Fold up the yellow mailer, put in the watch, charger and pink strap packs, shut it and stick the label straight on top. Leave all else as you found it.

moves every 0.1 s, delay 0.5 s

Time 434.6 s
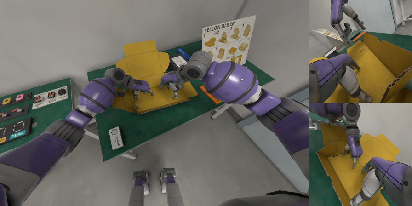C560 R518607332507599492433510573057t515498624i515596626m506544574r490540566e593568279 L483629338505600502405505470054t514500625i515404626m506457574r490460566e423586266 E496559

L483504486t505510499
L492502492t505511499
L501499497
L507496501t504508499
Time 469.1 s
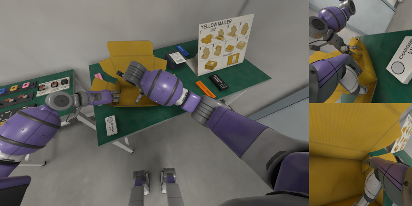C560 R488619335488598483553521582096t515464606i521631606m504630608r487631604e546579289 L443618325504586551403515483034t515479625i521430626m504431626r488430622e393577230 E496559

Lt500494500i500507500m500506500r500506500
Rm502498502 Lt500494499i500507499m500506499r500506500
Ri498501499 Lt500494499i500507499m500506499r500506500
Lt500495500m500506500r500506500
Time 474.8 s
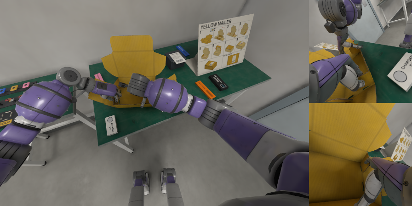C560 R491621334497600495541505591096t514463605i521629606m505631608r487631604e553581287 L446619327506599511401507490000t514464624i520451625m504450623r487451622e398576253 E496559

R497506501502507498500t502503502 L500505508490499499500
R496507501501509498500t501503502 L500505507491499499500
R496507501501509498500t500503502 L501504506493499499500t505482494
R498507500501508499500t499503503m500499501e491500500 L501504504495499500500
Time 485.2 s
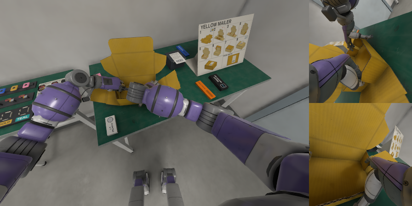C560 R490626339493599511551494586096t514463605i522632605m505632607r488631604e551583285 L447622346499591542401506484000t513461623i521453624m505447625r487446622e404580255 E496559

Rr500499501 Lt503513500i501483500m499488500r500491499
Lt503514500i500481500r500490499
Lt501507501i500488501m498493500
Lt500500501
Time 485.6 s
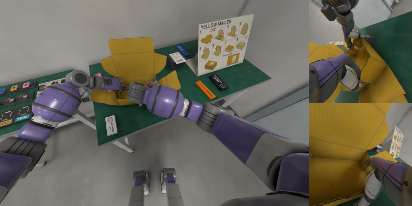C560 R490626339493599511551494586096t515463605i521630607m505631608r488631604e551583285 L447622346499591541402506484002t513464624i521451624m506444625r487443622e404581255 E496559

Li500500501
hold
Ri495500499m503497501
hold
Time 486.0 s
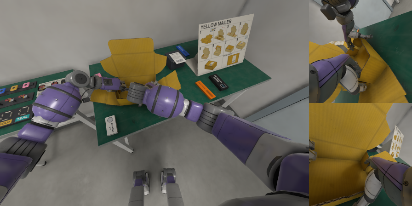C560 R490626339493599511551494586096t515463605i521629608m504630608r488631604e551583285 L447622346499591542402506484030t515477624i521432625m505433625r487432621e404581255 E496559

Rr499499500
Ri495501499
Rm502498501
Rt502499499
hold
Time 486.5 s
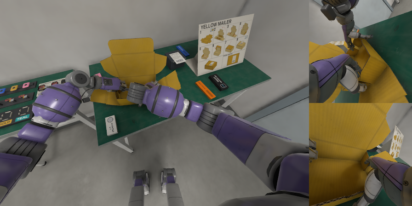C560 R490626339493599511551494586096t515463605i521629607m504630608r488631604e551583285 L447622346499591542402507484027t515474625i521432625m504433625r487432621e404581255 E496559

Ri496501499
L500501501
hold
Rr499499501
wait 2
Ri497501499r500499501 L500492499t500505500i500495500m500494500r500495500
R500504501500502499500i497501498 L500482497500499500500t500502500i500498500m500497500r500498500
L497468493499496499500t500507500i500493500m500493500r500493500
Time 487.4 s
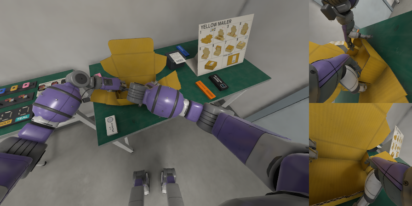C560 R490626339493599511551494586096t515463605i520629607m504630608r487631604e551583285 L447623346499591542402507484027t515474625i521432625m504433625r487432621e404581255 E496559

R500504500500501499500i497502498 L493461489497491497500t500510500i500490500m500490500r500490500
R500504500m503498502 L485469485494482494500t500515500i500485500m500485500r500485500
Rt502500500 L476483483491472492500t500518500i500483500m500483500r500483500
Rr499500501 L471493482489467490500t500518500i500482500m500482500r500484500
L470495483489466489500t500518499i500484500m500482500r500482500
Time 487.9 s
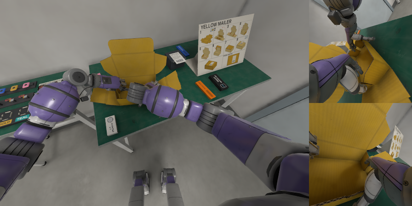C560 R490626339493599511551494586096t515463605i521629607m504630608r488631604e551583285 L447615345498591541402507481034t515478625i521429626m504428625r487428621e402579254 E496559

L471497484489466490500t500515498i500489499m500485500r500489500
Ri498502499m503497501 L469497484489466489500t500499500i500501500m500501500r500501500
R500504500500501499500t501500500 L465499484490469485500t500492502m500505500
L459503486490473479500t501477503i499510501m500510500
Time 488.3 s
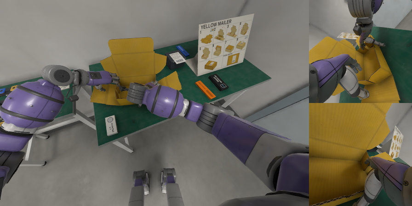C560 R490626339493599511551494586096t515463605i521629607m504631608r488631604e551584285 L438606337496595530416513448075t515498625i521408626m504408625r487408622e395576245 E496559

Rm503497501 L454510490493483472500t500498500i500495498m500501500e498500475
Rr499498500 L452515496498493468500t500503498i500492497m500501499e506508487
L453522500502499467500i501490497
Rm502497501 L462528504504501470500i500494498m500501500
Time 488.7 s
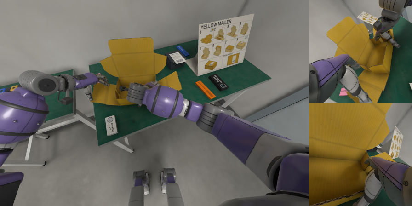C560 R490626339494599511551493586096t515463605i521629607m504631608r488631605e551584285 L425605330502599515451514414087t515505625i521405627m504401626r487402622e391574234 E496559

L481537507504501481500i500495498
L499540510
Ri497502498 L517515509499500504500t500486501i500498499m500504500
Rr499500501 L528484507499500511500t500500501i500493498m500499500
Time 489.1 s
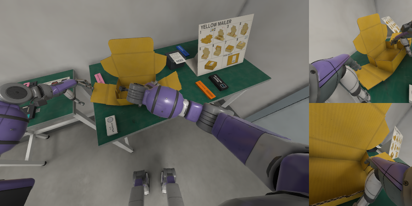C560 R490626339494599512551493586096t515463605i521630607m505631608r488630604e551584285 L407610327542590512473525407082t515501625i521405627m504404625r487403622e392577228 E496559

L537467504502503515500t500502500i502495498m500499500
Rm501497502 L541465504505506517500t500507499i503496498
Rr500499501 L543469505507509516500i503498499
R499502500 L544473507508511514500
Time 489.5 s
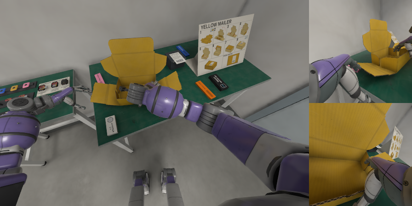C560 R490626339494599512551493586096t515463605i521630607m505630608r487630604e551584284 L406620331554583515476531408076t515496625i518406627m504406625r487403622e399583235 E496559

Ri498500500 L543479509509514512500t500496501i501494499m501501500r500502500
Ri498499501r500498501 L542487510510516511500t501484501i500501500m501504500
L539497512513521510500t501474500i499508502m501506500
L534505513515524509500t501482500i499509502m501504500
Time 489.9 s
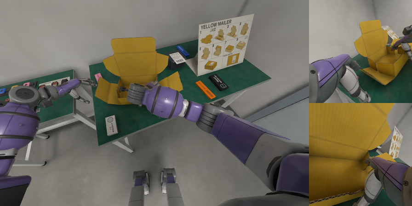C560 R490626339494599512551492586096t515463605i521632605m504631608r487632604e551584284 L421607333536592519462532413083t515502624i521404627m503405625r487403622e395579231 E496559

L531514514516527509500t499514499i499501499m501493501r500499500
Ri498499500m501498501 L528519514517528508500t499516500i498506498m502494501r500504500
L523524515516528508500t499517499i498503497m502488501r500500499
Ri499499501 L518527515514527507500t500503499i498502500m501498501r500502500
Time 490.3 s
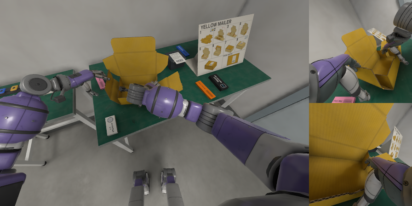C560 R490626339494599512551492586096t515463605i521631606m504630608r488631604e550584284 L435602337528593525441537428067t516488625i522402626m503410625r487405622e396580238 E496559

L512526512512522507500t500501499i499509501m500496500r500501500
Rm501499501 L507523509510517507500i500507502m499502500r500504500
L503520507508512508500t500496500i500507501
Rr499500501 L501518506506509508500t501483500i500511501m500506500r500505500
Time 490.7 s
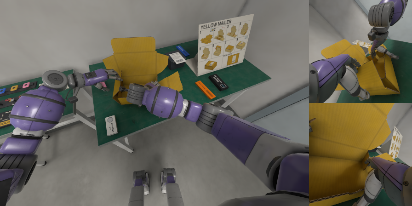C560 R490627339494599512551493586096t515463605i520630607m504629609r488631604e550584285 L447608343529588536416542465076t515497625i522401624m504412625r487407622e404583248 E496559

L500515504504505508500t502469497i500519500m500510499
Rm501500500 L500514502502502508500t502466495i500524500m500512499r500505500
L499512502501499508500i500524500m500511499r500505500
Rr499498501 L499511502500498507500i500526498m501513498r500505500
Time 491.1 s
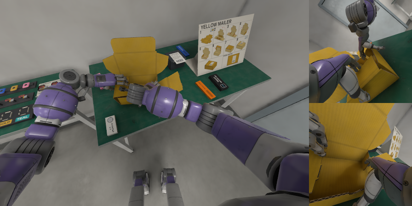C560 R490627339494599512551493586096t515463605i521630607m504629609r488630604e550584284 L450617348531585542407536497074t515496624i521405625m504409625r487410621e410584257 E496559

Rt499500500i499499499 L499511501499497507500t503478495i499527498m501514498r500507500
L499512501498497506500t502482496i500522499m500511499
Ri500500499 L498513502498497506500t501488498i500518500m500509500
Rm501499500r499497501 L497514502498497507500t501493499i500514500m501507500
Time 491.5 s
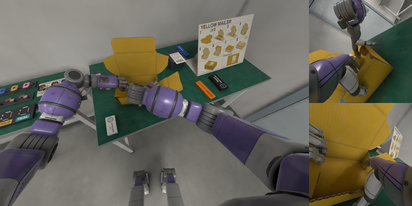C560 R490627339495599512551493586096t516463605i521630607m504630609r488632604e550584285 L450620349526586544404528501053t515480624i521409625m504415625r487415621e410583259 E496559

L498516502498495510500t501499499i500511500m501505500
Rt500501501i500501500r499497502 L500519501497494513500t501501500
L500521501497493515500i500511501
L500514502498493513500t500499500i500511500m501505500r500501500
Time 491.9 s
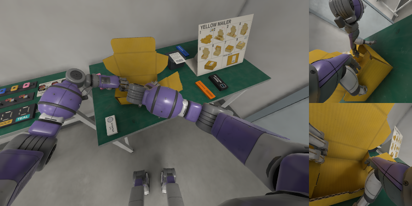C560 R490627339495599511551493586096t515463605i521629607m504630608r488632604e550584285 L450620349521587545403523499053t515480624i521410625m503416625r487422621e409583259 E496559

Rt501501501 L500503501499495509500t500497500i500506500m500504500r500503500
L499502499499497506500t500496500i500505500r500504500
Rt501501501m500500501r498498502 L498503500499498504500t500496500i500505500m500504500r500504500
Rm500501500 L496503500t500496500i500505500r500504500
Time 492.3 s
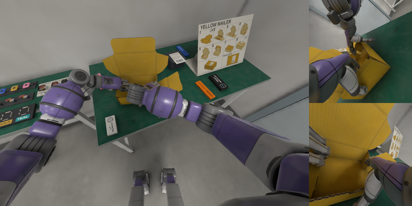C560 R490627338495599511551493586096t514463605i521630607m504630608r488631604e550584284 L450625348506590543401510493048t515481624i521417625m504420625r487422621e409583257 E496559

L496502499t500497499i500505499m500503500r500503500
L496502499t500497499i500505499m500503500r500503500
Rr499498501 L496501499500501498500t500497499i500505499m500504500r500503500
Rm500499500 L495500499501502496500t500497500i500505500
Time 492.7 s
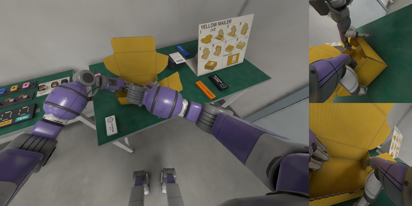C560 R490627339495599511551493586096t515463606i521630607m504630608r488630604e550584284 L450626348495591542401501488040t516478624i521422625m504424625r487426621e409583258 E496559

L494499499501503493500t500496500i500505500m500503500
Rt500500501 L494499499501504492500t500495500i500505500m500504500r500502500
L494499500501504492500t500493498i500506499m500505499
Rr500499502 L494499499501504491500t500493498i500507499m500505499
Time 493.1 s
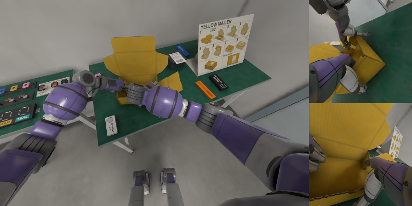C560 R490627339495599511551493586096t515464606i521630607m504631608r487631605e550584284 L448627348496591542401501488033t516474623i521426625m504427625r487429622e409583257 E496559

L494497499501504490500t500493498i500507499m500505499r500502499
L495497499502504491500t500494499i500507499m500505499r500502499
L496498500501503494500t501494499i499506499m500505499
Rt499501500r499498501 Lt501494498i499507498m500505499
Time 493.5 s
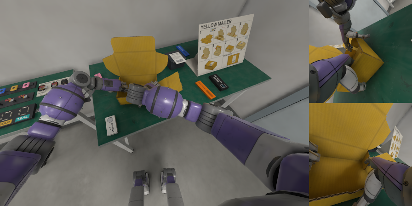C560 R490627339495599511551493586096t515464607i521630607m504630608r487630604e550584284 L447626348509590543401513494021t516467622i521431625m504431625r487431622e408583257 E496559

L499499501t501494498i499507498m500505499r500501500
Rt500501500 Lt500494498i500507498m500505499
Lt500493498i500507498m500505499r500501500
Rm501500501r499499500 Lt501491497i500507498r500501500
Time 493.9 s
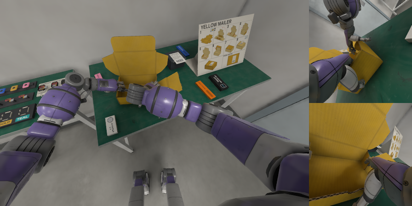C560 R490627339495599512551493586096t515464607i521630607m504630608r488631605e550584284 L445626347520588544403523499010t516460621i521436624m504435624r487433621e409583257 E496559

Lt501490496i500508498m500506498r500501500
Rt500500499 Lt501489496i500509498r500502500
Ri500500501 Lt501487495i500510497m500507498
Rr498500501 Lt501486495i499511497m501508498r500502500
Rt500501500 L500500501502500500500t502484493i499512496m501508497r500502500
R500502500498501501500t500501501i499500500 L501501504508502500500t502483493i499513496m501509497
R500502500497501502500 L502501508515503500500t502481491i500514495m500510496r500503499
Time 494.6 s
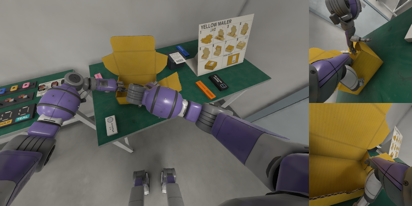C560 R490627339495599512551493586096t515463605i521630607m504631608r488630604e550584284 L445625348520588544403523499005t516458621i521439624m504438625r487435621e409583257 E496559

R499502499497500502500t501500501m500499500 L503502509519503501500t502480490
Ri499500499 L503504508519503501500t502479490i499515495m500510496r500503499
Rr500498501 L502506505516502501500t502477488i499515494m500511495
Ri500500499r501499500 L501508501512501500500t502480490i499514495m500510495
R500500501r501500499 L500509500507500500500t501483492i499512496m500509496
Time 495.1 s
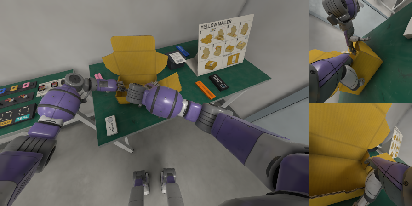C560 R490627339494599510552495585096t515464606i521630608m504631608r487632604e550584284 L446625350521583552403523503004t516458621i521440624m504438625r487436621e410584256 E496559

L500512501t501484493i499511496
Lt501485494
L500511501t501487495i500510497m501508497
Rm501500500 Lt501489496i500509497m501507497
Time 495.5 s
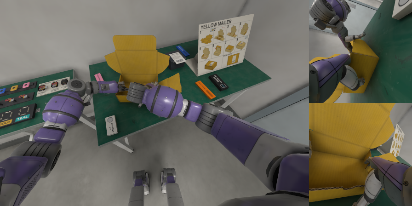C560 R490627338493599508552496585096t515464607i521630607m504630608r487630605e550584285 L446625353522570568403520511004t517458621i521440624m504439626r487436621e412588254 E496559

Lt500490496i499508497r501502500
Ri500500501 Lt500491497m500506497
Lt500492497i499507497
Lt500490496i500508497m500507497r500503499
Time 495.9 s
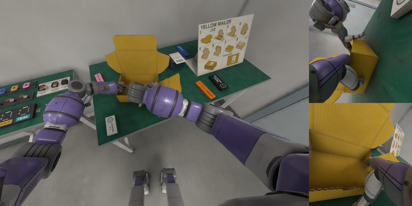C560 R490628338493599508552497585096t516464607i521630607m504630608r487631604e550584284 L446626353522571567403520510004t517458621i521440625m504438626r487436621e412587254 E496559

Lt500487495i500509497
Lt501485494i499511497m500508497r500503499
Ri500500499 Lt501483493i499512496m500509496
Lt501484493
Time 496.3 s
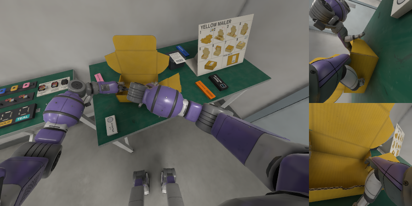C560 R490627338493599508552497585096t516464607i521630607m504630608r487631604e550584284 L446626353522571567403521510005t517459622i521440624m504439626r488436622e412587254 E496559

R499500502m501500499 Lt501486494i499510496m500508496
Lt500488495i499509497m500507497
Lt500489496i499508497
Lt500490496m500506497
hold
L501512500t500491497i500507498
Rm500501500 L501514500t500489496i500508497
